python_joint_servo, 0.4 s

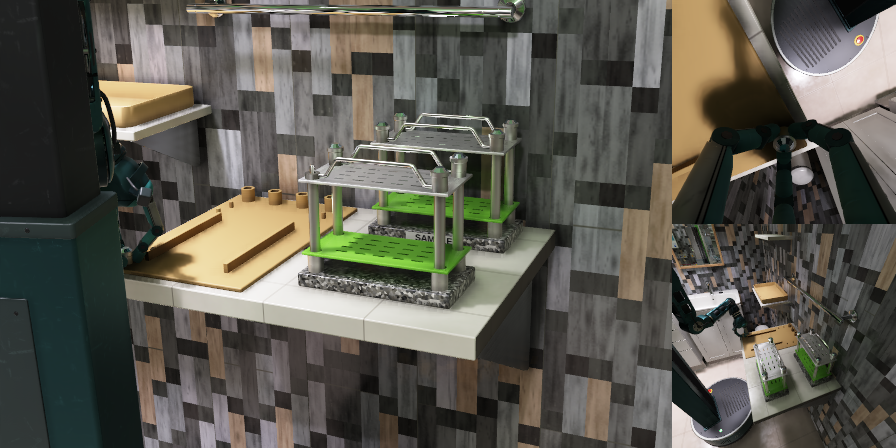R joints -29 -5 102 -40 -103 -85, 334 62 24, 0 0 -100, -29 96 0, 13, tips 0 -14 149, 13 7 150, -14 8 151. Torso joints 766. Base. Camera -945 -521 525, 93 18 -32, 18 -98 -3
arm.servo_j([-0.505, -0.096, 1.788, -0.698, -1.799, -1.481])
arm.gripper.move(0.013)
arm.move_thumb(0.000, -0.014, 0.149)
arm.move_index(0.013, 0.007, 0.150)
arm.move_middle(-0.014, 0.008, 0.151)
torso.move(0.766)
base.move(0.000, 0.000, 0.000)

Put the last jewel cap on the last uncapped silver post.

arm.servo_j([-0.497, -0.097, 1.847, -0.707, -1.838, -1.525])
arm.gripper.move(0.038)
arm.move_thumb(0.000, 0.018, 0.125)
arm.move_index(-0.027, -0.015, 0.109)
arm.move_middle(0.029, -0.017, 0.106)
